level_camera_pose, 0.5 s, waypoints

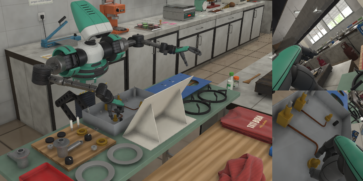R -124 831 1554, -1 100 0, 69 1 73, 15, tips 15 26 124, 15 68 125, 6 43 74, -10 40 66, -22 39 60. L 389 649 2036, 68 71 -19, -68 71 18, 96, tips 15 12 123, 21 -106 124, 4 -106 125, -13 -107 122, -28 -104 102. Base. Camera 872, 0 40 92, 100 0 0
R469708639499600500569501573015t500500500i500500500m500500500r500500500l500500500 L597662759568571481432571518096t500500500i500500500m500500500r500500500l500500500 B500500500

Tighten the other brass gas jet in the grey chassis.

R469708639500600499469500595015i500501500
